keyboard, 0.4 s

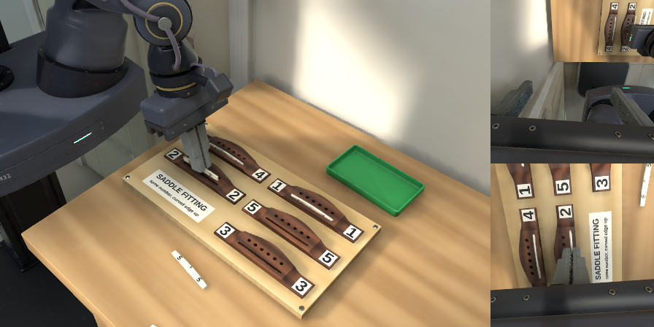R -66 515 535, 16 98 -14, -67 0 -74, 2. L 1 254 736, 0 100 0, -72 0 -69, 110. Camera 1383, 0 70 72, 100 0 0

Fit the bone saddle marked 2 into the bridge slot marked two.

R> a1 f2 x2
